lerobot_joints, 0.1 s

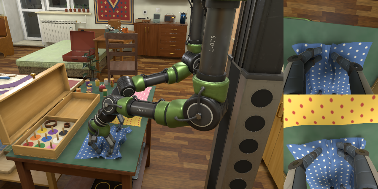R joints -23 -10 91 -21 -45 -146, 429 -100 777, 0 0 -100, -100 1 0, 37, tips 0 -31 146, 12 22 147, -12 24 147. L joints -26 -8 89 -22 -47 -144, 433 81 777, -1 0 -100, 100 -1 -1, 22, tips 0 9 145, 12 -31 146, -12 -30 147. Torso joints 726. Base. Camera 176 769 1371, 11 -90 -42, -99 -13 1
{"right_j1.pos": -23.3, "right_j2.pos": -10.1, "right_j3.pos": 90.9, "right_j4.pos": -21.0, "right_j5.pos": -45.4, "right_j6.pos": -146.1, "right_grip.pos": 29, "right_thumb_x.pos": 0.0, "right_thumb_y.pos": -30.8, "right_thumb_z.pos": 145.5, "right_index_x.pos": 11.5, "right_index_y.pos": 22.0, "right_index_z.pos": 146.7, "right_middle_x.pos": -11.5, "right_middle_y.pos": 23.7, "right_middle_z.pos": 146.8, "left_j1.pos": -26.2, "left_j2.pos": -8.1, "left_j3.pos": 89.1, "left_j4.pos": -22.3, "left_j5.pos": -46.6, "left_j6.pos": -144.1, "left_grip.pos": 18, "left_thumb_x.pos": 0.0, "left_thumb_y.pos": 9.0, "left_thumb_z.pos": 145.2, "left_index_x.pos": 11.5, "left_index_y.pos": -30.7, "left_index_z.pos": 146.4, "left_middle_x.pos": -11.5, "left_middle_y.pos": -30.2, "left_middle_z.pos": 146.8, "t1.pos": 726.1, "forward.pos": 0.0, "left.pos": 0.0, "turn_left.pos": 0.0}

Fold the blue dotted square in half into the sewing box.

{"right_j1.pos": -23.3, "right_j2.pos": -9.9, "right_j3.pos": 90.4, "right_j4.pos": -21.2, "right_j5.pos": -44.9, "right_j6.pos": -145.9, "right_grip.pos": 26, "right_thumb_x.pos": 0.0, "right_thumb_y.pos": -28.3, "right_thumb_z.pos": 145.1, "right_index_x.pos": 11.5, "right_index_y.pos": 17.2, "right_index_z.pos": 146.5, "right_middle_x.pos": -11.5, "right_middle_y.pos": 20.8, "right_middle_z.pos": 146.3, "left_j1.pos": -26.2, "left_j2.pos": -8.1, "left_j3.pos": 88.7, "left_j4.pos": -22.6, "left_j5.pos": -46.0, "left_j6.pos": -143.8, "left_grip.pos": 15, "left_thumb_x.pos": 0.0, "left_thumb_y.pos": 4.6, "left_thumb_z.pos": 145.3, "left_index_x.pos": 11.5, "left_index_y.pos": -30.4, "left_index_z.pos": 146.2, "left_middle_x.pos": -11.5, "left_middle_y.pos": -29.4, "left_middle_z.pos": 147.2, "t1.pos": 725.6, "forward.pos": 0.0, "left.pos": 0.1, "turn_left.pos": 0.0}
